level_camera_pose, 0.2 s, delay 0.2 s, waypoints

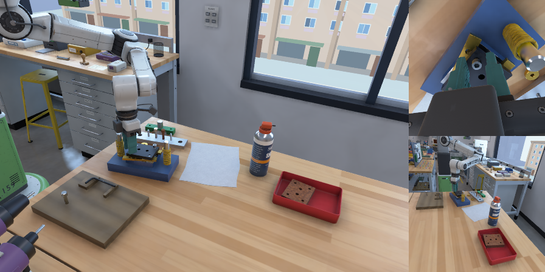R -237 573 858, -1 100 0, -58 -1 81, 26. Base. Camera 667, 2 51 86, 100 -4 0
R441643464499600500442499581026 B500500500

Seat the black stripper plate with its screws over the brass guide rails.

R449636467499600500457500590026
